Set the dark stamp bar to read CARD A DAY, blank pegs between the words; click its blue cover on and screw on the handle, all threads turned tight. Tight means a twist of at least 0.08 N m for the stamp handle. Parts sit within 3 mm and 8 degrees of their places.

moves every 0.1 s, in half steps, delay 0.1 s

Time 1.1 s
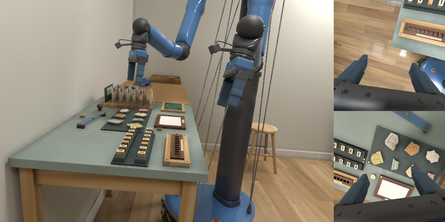C515 R467537516492599488453507588094e519502583 L546537419477595477497523597094e587508503

hold
B501503500
B502512500
B504524501
B506535501
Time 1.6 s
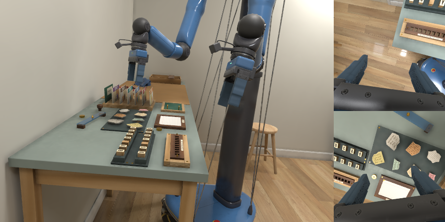C515 R467537515493599488453507588094e519502581 L546536417477594477497523597094e588508501

B508544502
B509551502
B510555502
B510556501
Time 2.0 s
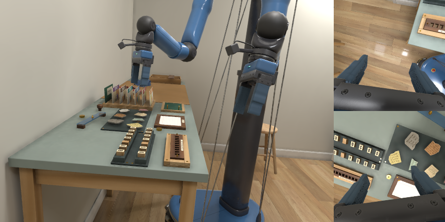C515 R475537493493599488453507588094e525502564 L554537397477595477496523597094e594508483

B510554501
B509549502
B507543502
B506535501
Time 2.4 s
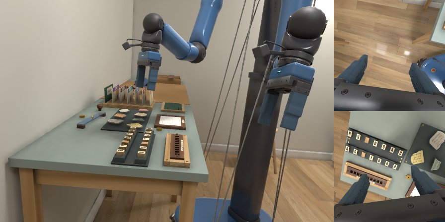C515 R483537470493599489452506588094e533502540 L563537374477595477496523597094e603508460

B504524501
B503512501
hold
hold
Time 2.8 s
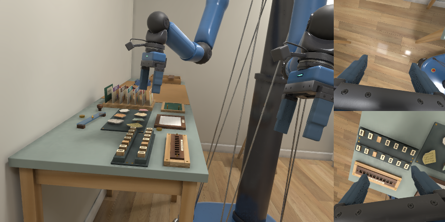C515 R487537460492599489452506588094e537502529 L567538364477595477495522597094e607508449

hold
hold
hold
hold
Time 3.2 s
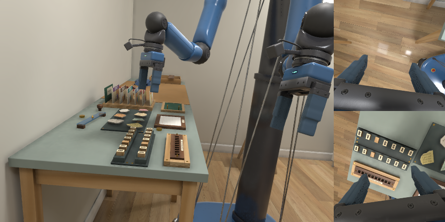C515 R485537463493599488452507588094e537502529 L566537367477595477496523597094e607508450

R501500498498546494500 B500500500
R499500502495592489500
R497500505492606488500
R499500504492608488500
